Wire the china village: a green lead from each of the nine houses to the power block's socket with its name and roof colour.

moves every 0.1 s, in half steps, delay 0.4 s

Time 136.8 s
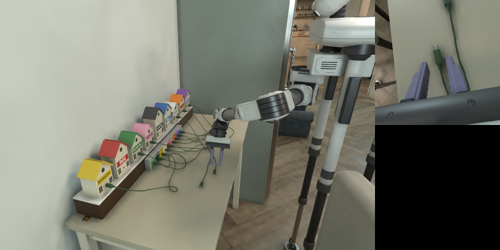C524 R529656479484584448404500528028e570569434

hold
R500500500
R500500500500500500477
hold
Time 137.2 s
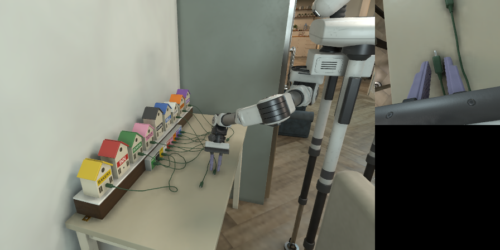C524 R528662476485584447404500527023e570572433

R500500500
hold
hold
hold
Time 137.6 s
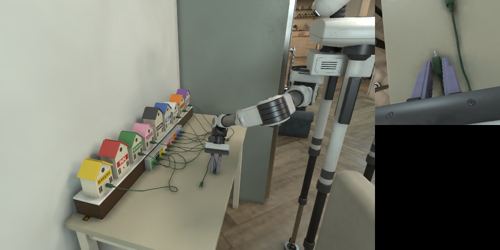C524 R528662476485584447404500527012e570572433

R497470499499502498500e504474499
R488442496499508498500e512454493
R460434484500522500500e522444490
R431442474500538500500e526446491
R402458465500554500500e531454487
R383470459500564500500e533470484
